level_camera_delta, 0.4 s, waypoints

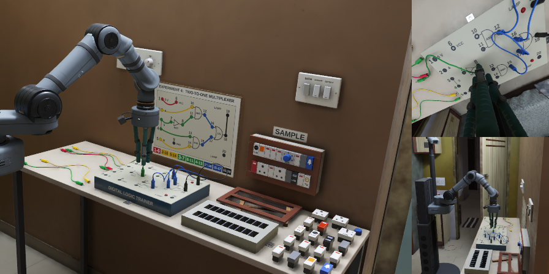R -191 565 1565, 0 100 0, 95 0 -32, 25. Base. Camera 682, 2 28 96, 100 -7 0

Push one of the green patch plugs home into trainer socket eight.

R476439529506504512499 B500500500
